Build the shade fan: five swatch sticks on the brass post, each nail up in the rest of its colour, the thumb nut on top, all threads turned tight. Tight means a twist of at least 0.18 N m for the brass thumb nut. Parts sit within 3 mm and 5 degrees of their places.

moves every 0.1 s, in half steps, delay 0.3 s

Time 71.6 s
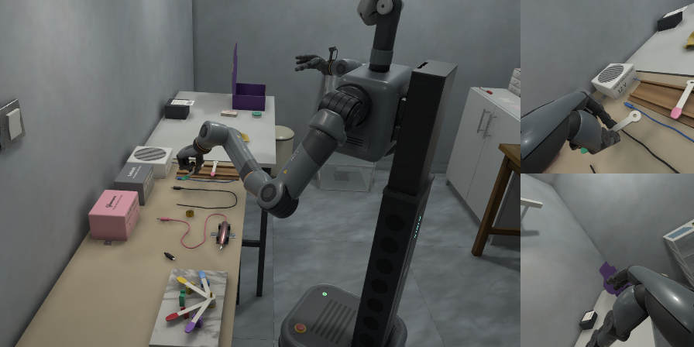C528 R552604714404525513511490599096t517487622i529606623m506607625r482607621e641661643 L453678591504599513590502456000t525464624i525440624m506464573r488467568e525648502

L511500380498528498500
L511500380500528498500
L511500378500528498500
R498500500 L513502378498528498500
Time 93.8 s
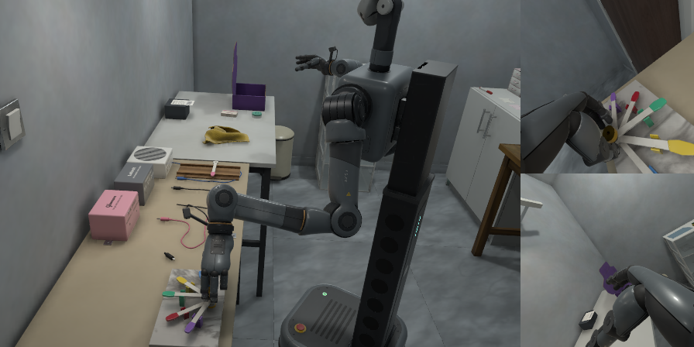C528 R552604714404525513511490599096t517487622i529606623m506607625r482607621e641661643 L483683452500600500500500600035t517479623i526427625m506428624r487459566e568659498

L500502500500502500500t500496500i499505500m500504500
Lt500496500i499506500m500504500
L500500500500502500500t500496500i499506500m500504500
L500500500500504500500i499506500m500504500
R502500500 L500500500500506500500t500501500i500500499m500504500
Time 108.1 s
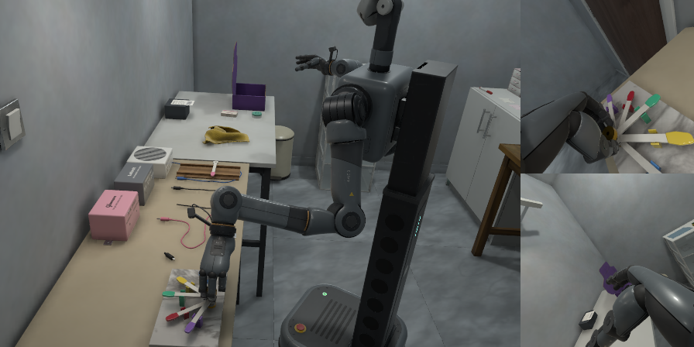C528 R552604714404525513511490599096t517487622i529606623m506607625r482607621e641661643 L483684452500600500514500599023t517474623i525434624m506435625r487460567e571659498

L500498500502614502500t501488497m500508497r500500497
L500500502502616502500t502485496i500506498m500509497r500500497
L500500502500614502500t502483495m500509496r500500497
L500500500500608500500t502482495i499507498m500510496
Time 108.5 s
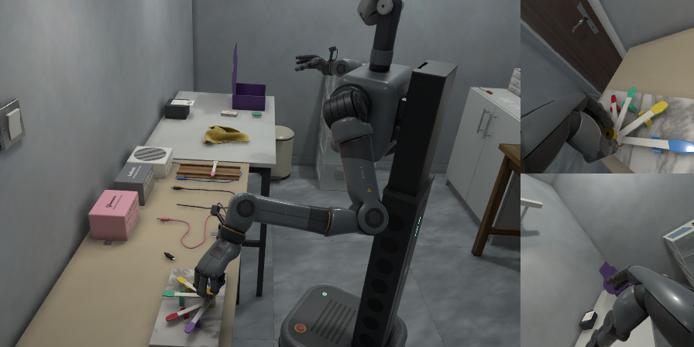C528 R552604714404525513511490599096t517487622i529606623m506607625r482607621e641661643 L482684452501600499566500575020t517473623i525436625m506436625r487460563e586651490

L500500500502606500500r500499497e474420428
L500500500502606500500
L500500500502610500500
L498500500502614500500r500499499
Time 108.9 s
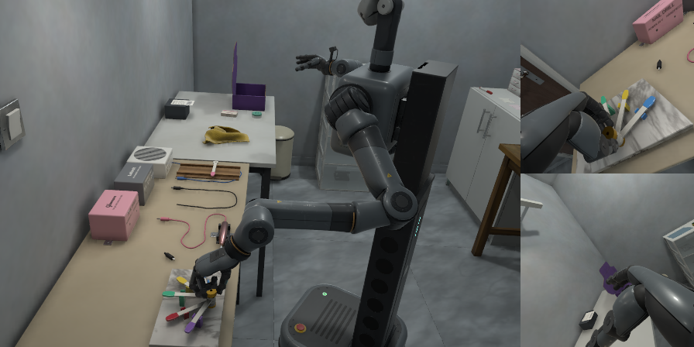C528 R552604713404525513511490599096t517487622i529606623m506607625r482607621e641661643 L483684452501600499600499500020t517472623i525436624m506436625r487460559e593631473

L500500498502616500500
R498500500 L500500498500618498500
L500500500500620498500
L500498500500618498500
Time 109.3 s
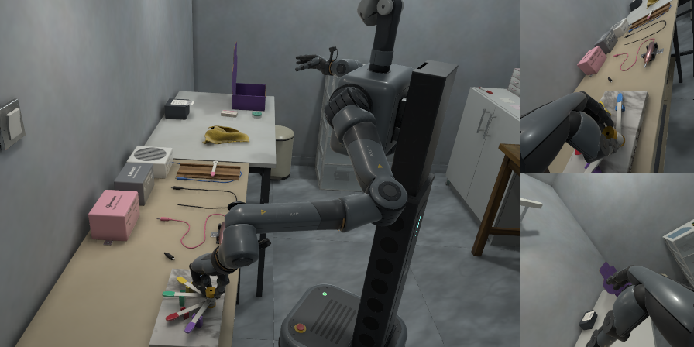C528 R552604714404525513511490599096t517487622i529606623m506607625r482607621e641661643 L483684452500600499569500428020t517473623i525436624m506437625r487459557e579623464

L498498500500618498500e398460503
L498498500500618498500e405430500
L500498498500600498500e428432502
L500498500500574498500
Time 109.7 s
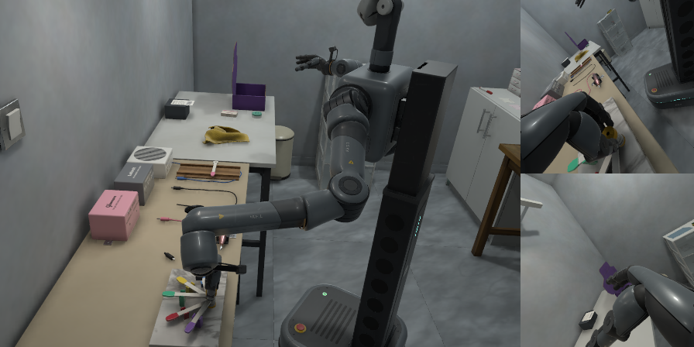C528 R552604714404525513511490599096t517487622i529606623m506607625r482607621e641661643 L483684452499600500489500401020t518473623i525436624m506437625r487458557e556620462

L500498500498544498500
hold
Lt499483495r500499500
Lt499486496i500506498m500507497
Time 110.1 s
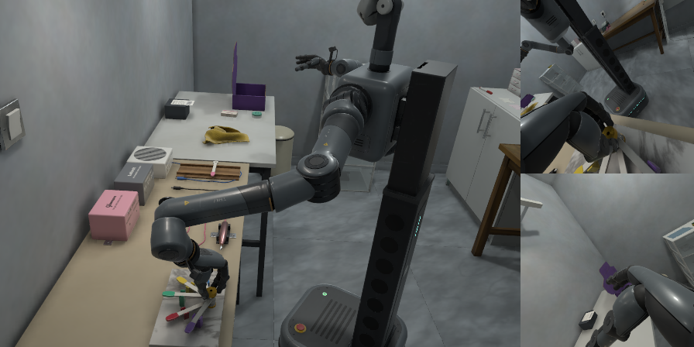C528 R552604714404525513511490599096t517487622i529606623m506607625r482607621e641661643 L483684452499600501426500433020t518472624i525436624m506437625r487458557e541608462

Lt499489497i500504499m500506498
L500498500t500495499i500502500m500503499
L500496500500498500500t501500500i500501500m500501500r500501500
L500494500500490500500t501501500i500499500m500499500
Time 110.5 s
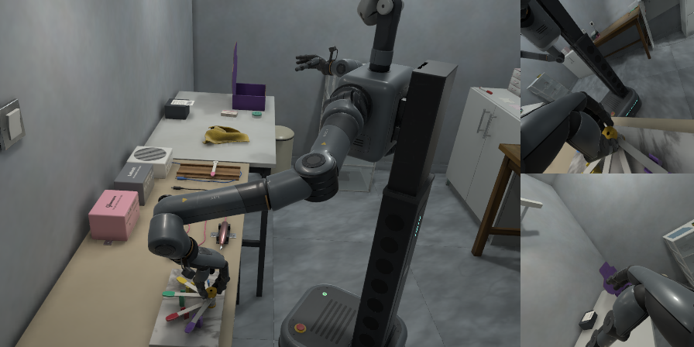C528 R552604714404525513511490599096t517487622i529606623m506607625r482607621e641661643 L483684452500600500421500438020t517472623i525436624m506437625r486457557e540608462

L500494500500482500500t501501500i500499500
L500496500500470500500t500502500i500498500m500498500
L500498500500454500500t500503500i500497500m500497500
L500500502500428500500t499506500i501494500m500492499r500501504e535500488
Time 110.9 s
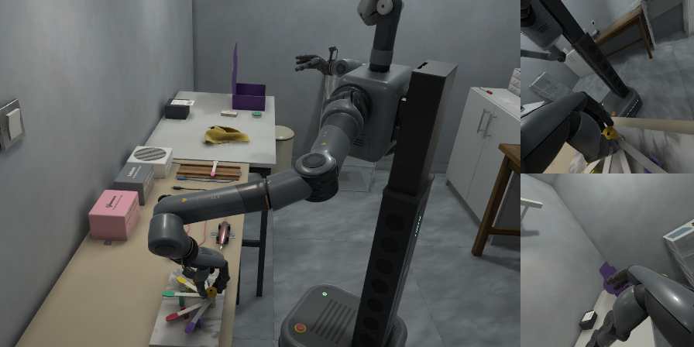C528 R552604714404525513511490599096t517487622i529606623m506607625r482607621e641661643 L483683452500600500423500436023t518474624i525435625m506435625r487458557e541608462

L502500502500402500500t499504500m500494499r500502506
L502500502500386500500r500501508
L502500500500380502500e601498481
L500498500500382502500r500500504e616520496
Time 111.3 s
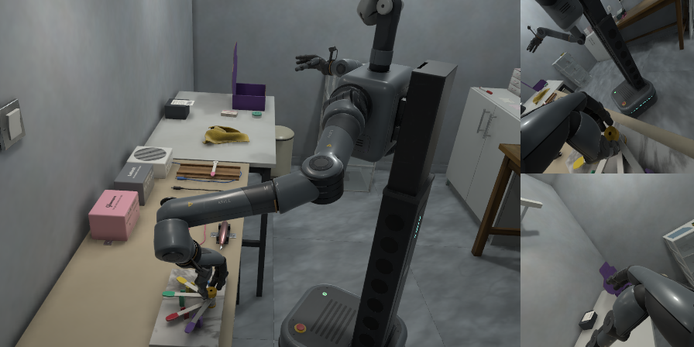C528 R552604714404525513511490599096t517487622i529606623m506607625r482607621e641661643 L483683452500600500450500413029t518477624i526431625m506432625r487458557e545609461

L500498502500382502500e627568521
L498498502500380502500e624596547
L498498500500380502500e607584557
L498500500500384502500e586556551
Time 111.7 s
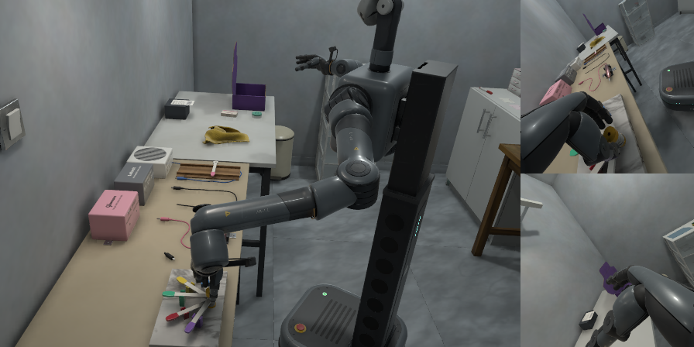C528 R552604713404525513511490599096t517487622i529606623m506607625r482607621e641661643 L483683452501600499533499406035t517479624i526428625m506428624r487460565e566610458

L498500502498388502500
R500500500 L496498504498390502500e542558558
L496498504498390502500
L496500502498388502500
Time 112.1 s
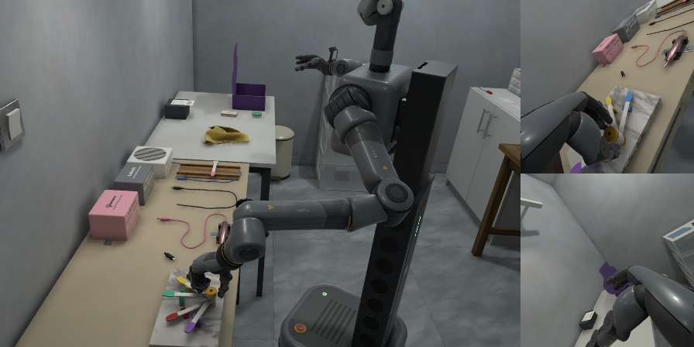C528 R552604714404525513511490599096t517487622i529606623m506607625r482607621e641661643 L483683452501600500590499456036t517480624i526428625m506428624r487460566e588626468

L496500502498384500500
L496502502498382500500
L498504502498380500500
L500504502498390498500
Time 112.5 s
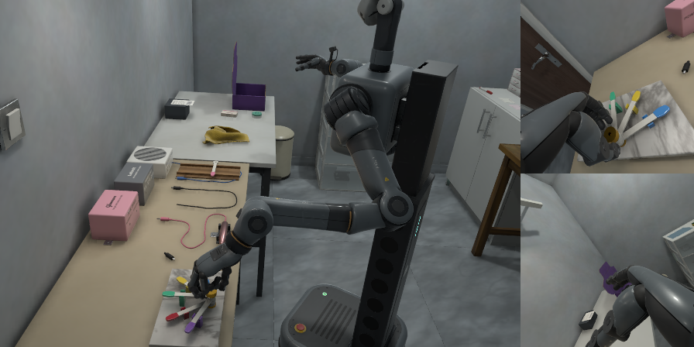C528 R552604714404525513511490599096t517487622i529606623m506607625r482607621e641661643 L483683452500600501589499546036t517480624i526428625m506428624r487460566e592641481

L500502502498418498500
L498500502498448498500e445514516
L500498502500476498500
L500498500
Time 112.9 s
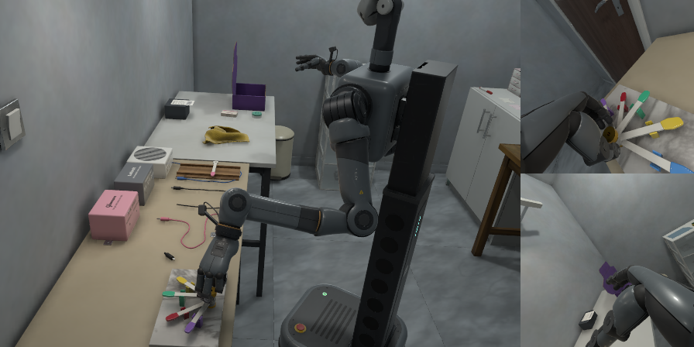C528 R552604714404525513511490599096t517487622i529606623m506607625r482607621e641661643 L483684452499600501524499597036t517480624i526428625m506428624r487460566e575657496

hold
hold
L500502500t500495500i500505500m500504500
L500504500i499506500m500505500
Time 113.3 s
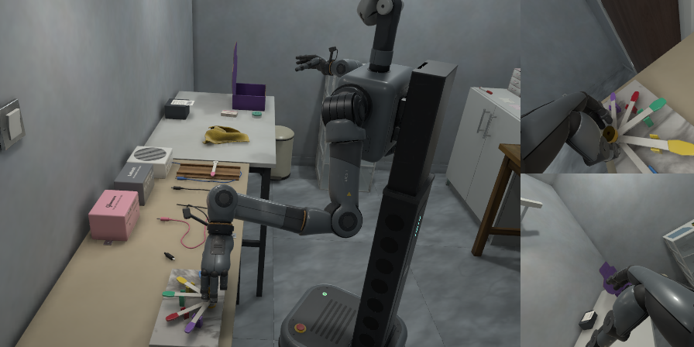C528 R552604714404525513511490599096t517487622i529606623m506607625r482607621e641661643 L483683452500600500500500600036t517480624i526428625m506428624r487460566e568658498

Lt500495500i499506500
L500500500500502500500t500495500i499506500m500505500
L500500500500504500500t500496500i499506500m500505500
L500500500500504500500t500501500i500502500
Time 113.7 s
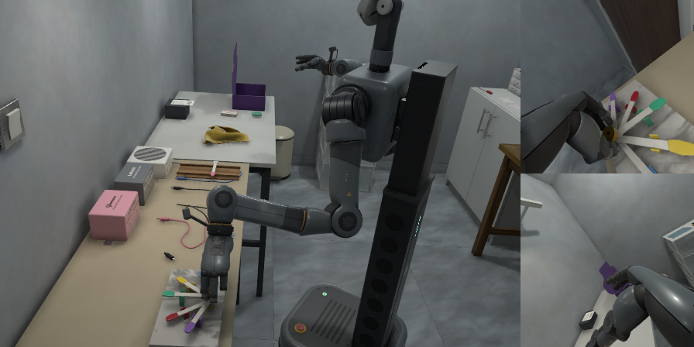C528 R552604714404525513511490599096t517487622i529606623m506607625r482607621e641661643 L483684452500600500500500600027t517476624i525432625m506431624r487460566e568658498

L500500502500504500500t500499499i500503499m500501500
L498500502500508500500t500491498i500506498m500502499
L498500502500516500500t501484496i499509497m500505498r500500497
L500500502500526500500t502480495i499511497m500508497
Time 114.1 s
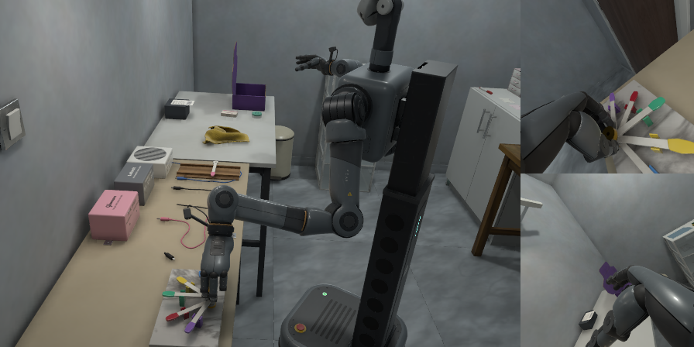C528 R552604714404525513511490599096t517487622i529606623m506607625r482607621e641661643 L483684452500600500503500600023t517475624i525435625m506435625r487460566e569658497

L500500502500540500500r500500497
L500500500500556500500t501488497i499508498m500505498r500500497
L500500500500582500500r500500497e574462460
L500500500500604500500
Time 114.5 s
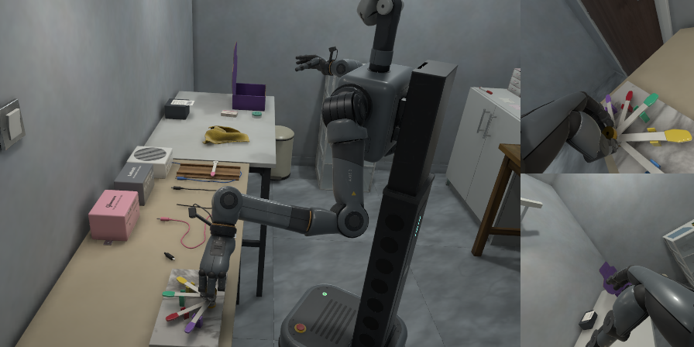C528 R552604714404525513511490599096t517487622i529606623m506607625r482607621e641661643 L482684452500600500518500598020t517472623i525436625m506435624r487460564e572658496

L500500500500616502500t501486496i499509497m500506497r500500497
L500498500502616502500t502484495i499510497m500507497
L500498500502614500500t502482495r500499497
L498500500500608500500i499510497m500507497
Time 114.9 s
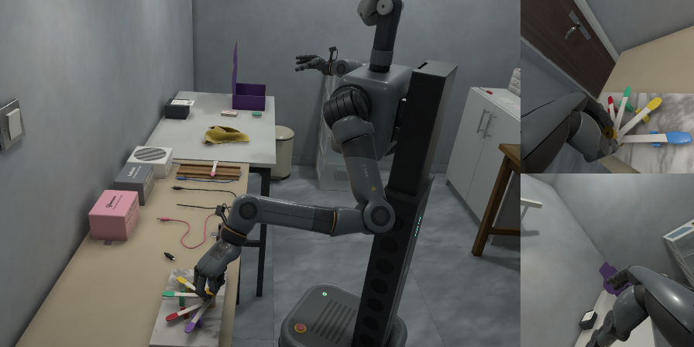C528 R552604714404525513511490599096t517487622i529606623m506607625r482607621e641661643 L483684452501600500574500567020t517472623i525436625m506436624r487460561e586650488

L500500500500604502500e473420435
L500500498502602500500r500499499
L498500498502606500500
L498500500502612500500
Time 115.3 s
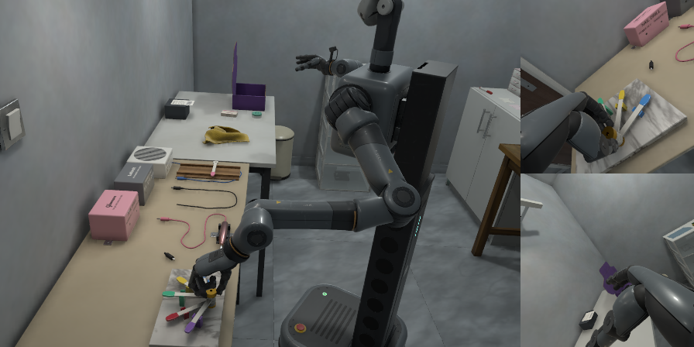C528 R552604713404525513511490599096t517487622i529606623m506607625r482607621e641661643 L483684452501600499600499491019t517472623i525437625m506436624r487459557e593629472

L498498500502616500500
L498498498502618498500
L498500500500620498500
L498498500500620498500
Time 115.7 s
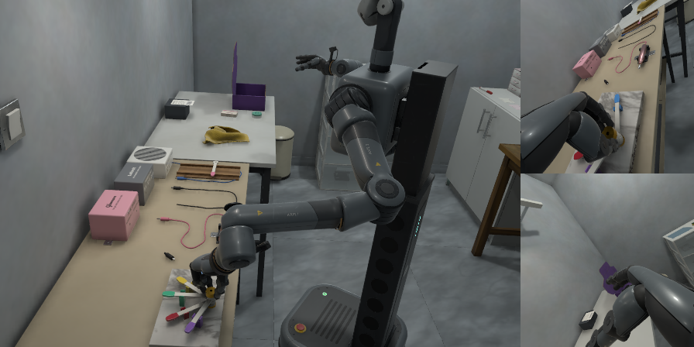C528 R552604714404525513511490599096t517487622i529606623m506607625r482607621e641661643 L483684452500600499571499429019t517472623i525437625m506436624r487458557e580622463

L496498500500618498500e394466505
L496498502500618498500e404438502
L498498500500604498500e428432504
L498498500500576498500
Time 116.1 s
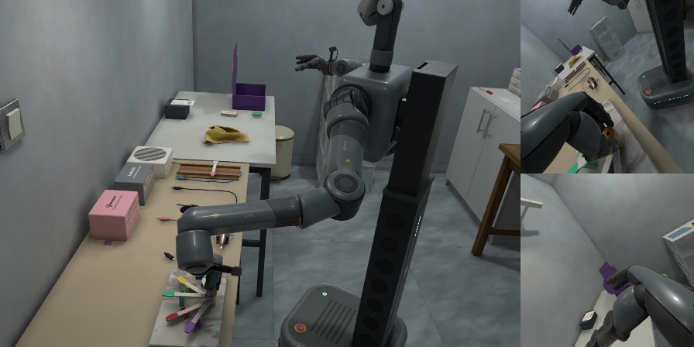C528 R552604713404525513511490599096t517487622i529606623m506607625r482607621e641661643 L483684452499600500480500402019t518472624i525437625m506437623r487458557e556619462

L498498500500546498500t499482495r500499500e479482506
hold
hold
L500498500
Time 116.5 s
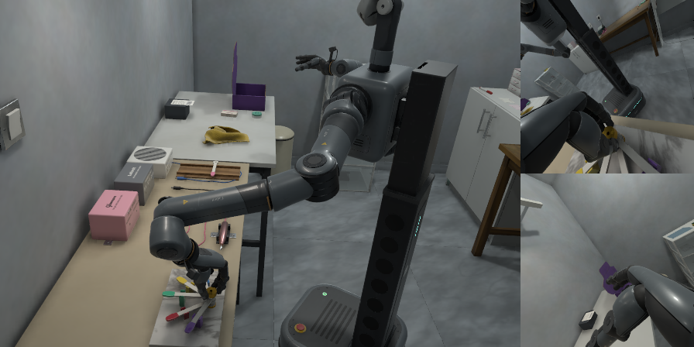C528 R552604714404525513511490599096t517487622i529606623m506607625r482607621e641661643 L483684452500600500424500435019t518472624i525437625m506437623r487458557e541608462

hold
L500496502t500491498i500505499m500503499
L500496502500498500500t501500500i500501500m500501500
L500494502500492500500t500501500i500499500m500499500
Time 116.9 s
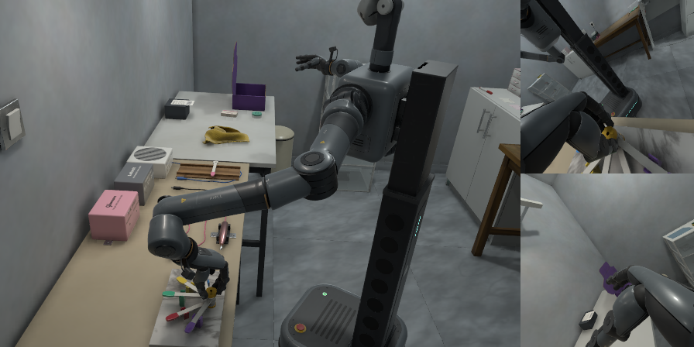C528 R552604713404525513511490599096t517487622i529606623m506607625r482607621e641661643 L483684451500600500421500439019t517472623i525437625m506436624r486457557e540607462

L500492502500484500500t500501500i500498500m500498500
L500494502498470500500t500501500i500498500m500498500
L500496500498454500500t500502500i500497500m500497500
L500498500500430500500t500506499i501492499m500494500r500501504
